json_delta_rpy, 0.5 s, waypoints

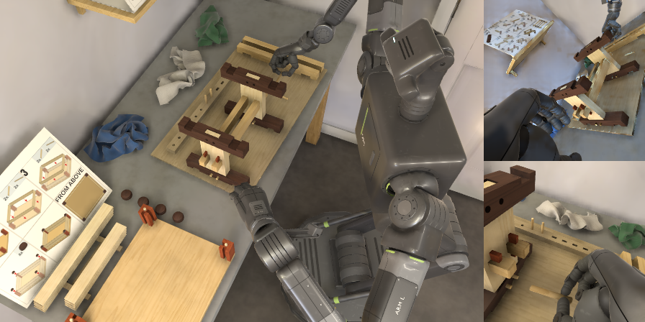R 268 -450 126, 20 34 -92, 87 -49 0, 0, tips 18 36 106, 19 53 108, 7 43 67, -10 42 60, -22 40 55. L 385 135 262, 24 -37 -90, -18 89 -42, 41, tips 15 -19 125, 21 -74 126, 5 -75 126, -13 -75 121, -27 -77 110. Base. Camera 383 638 1223, 2 -55 -83, -100 1 -3

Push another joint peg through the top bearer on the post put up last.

{"right": {"position": {"x": 58.2, "y": 12.3, "z": 92.4}, "rotation": {"roll": 0.0, "pitch": 0.4, "yaw": -0.7}, "thumb": {"thumb_x": 1.0, "thumb_y": 5.0, "thumb_z": -1.8}, "index": {"index_x": 1.3, "index_y": -5.1, "index_z": -2.9}, "middle": {"middle_x": 0.0, "middle_y": 1.1, "middle_z": -3.0}, "ring": {"ring_x": 0.0, "ring_y": 1.0, "ring_z": -2.2}, "little": {"little_x": 0.4, "little_y": 1.3, "little_z": -3.0}}, "left": {"position": {"x": 0.7, "y": 0.1, "z": -0.3}, "rotation": {"roll": -0.2, "pitch": 0.0, "yaw": -0.5}, "grip": 0.43, "thumb": {"thumb_x": -0.2, "thumb_y": 0.2, "thumb_z": 0.0}, "index": {"index_x": 0.4, "index_y": -0.5, "index_z": 0.0}, "middle": {"middle_x": 0.0, "middle_y": -0.5, "middle_z": 0.0}, "little": {"little_x": -0.1, "little_y": 0.6, "little_z": -0.1}}, "base": {"forward": -0.1, "left": -0.1, "turn_left": 0.0}}
